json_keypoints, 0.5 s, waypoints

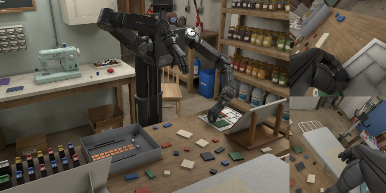R 490 -288 461, 0 0 -100, 100 0 0, 81, tips 13 -10 103, 18 89 104, 3 90 105, -11 90 102, -24 88 86. L 432 85 24, 0 0 -100, 20 98 0, 22, tips 13 -22 104, 20 -56 105, 5 -57 105, -9 -35 47, -19 -35 42. Base. Camera 1303 -1121 837, -73 56 -41, 62 78 -3
{"right": {"points": [490.7, -288.2, 580.8, 440.2, -288.1, 460.9, 540.8, -288.1, 460.7], "thumb": [12.5, -10.3, 103.3], "index": [17.8, 89.0, 104.3], "middle": [3.3, 89.6, 105.3], "ring": [-10.6, 89.9, 102.2], "little": [-23.7, 87.8, 85.8]}, "left": {"points": [431.8, 84.9, 144.4, 435.8, 105.6, 24.4, 427.2, 64.5, 24.4], "thumb": [12.5, -21.8, 104.2], "index": [20.1, -56.2, 105.3], "middle": [5.0, -56.5, 105.2], "ring": [-8.8, -35.3, 46.7], "little": [-18.6, -35.1, 42.4]}, "base": [0.0, 0.0, 0.000]}

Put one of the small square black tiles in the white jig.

{"right": {"points": [490.5, -288.0, 580.9, 440.1, -288.0, 460.9, 540.7, -287.9, 460.8]}, "left": {"points": [431.4, 84.2, 142.8, 436.0, 107.7, 22.8, 425.9, 61.1, 22.8], "thumb": [12.4, -18.3, 104.6], "index": [20.1, -59.5, 105.5], "middle": [5.0, -59.8, 105.2], "ring": [-8.8, -35.4, 46.7], "little": [-18.3, -35.1, 42.3]}}
